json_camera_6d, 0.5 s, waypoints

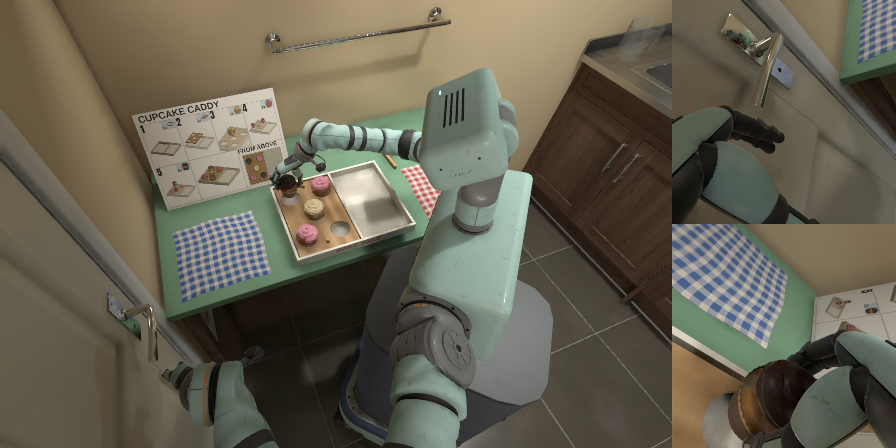R -146 -119 1143, -1 62 78, -99 8 -8, 53, tips 13 8 105, 18 73 106, 3 74 105. L -241 293 660, -1 62 78, 91 33 -25, 81, tips 13 10 103, 18 -89 104, 3 -90 105. Base. Camera 1717, 2 -62 -78
{"right": {"position": [-0.146, -0.119, 1.143], "rotation": [0.112, 0.777, -0.619, -0.994, 0.079, -0.081], "gripper": 0.053, "thumb": [0.013, 0.008, 0.105], "index": [0.018, 0.073, 0.106], "middle": [0.003, 0.074, 0.105]}, "left": {"position": [-0.241, 0.293, 0.660], "rotation": [0.409, -0.713, 0.570, 0.912, 0.328, -0.245], "gripper": 0.081, "thumb": [0.013, 0.010, 0.103], "index": [0.018, -0.089, 0.104], "middle": [0.003, -0.090, 0.105]}, "base": [0.000, 0.000, 0.000]}

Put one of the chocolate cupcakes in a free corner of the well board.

{"right": {"position": [-0.144, -0.117, 1.146], "rotation": [0.110, 0.777, -0.620, -0.994, 0.076, -0.082], "gripper": 0.037, "thumb": [0.012, 0.013, 0.105], "index": [0.018, 0.069, 0.105], "middle": [0.003, 0.071, 0.105]}, "left": {"position": [-0.241, 0.292, 0.660], "rotation": [0.409, -0.712, 0.570, 0.912, 0.329, -0.244], "gripper": 0.081, "thumb": [0.013, 0.010, 0.103], "index": [0.018, -0.089, 0.104], "middle": [0.003, -0.090, 0.105]}, "base": [0.000, 0.000, 0.000]}
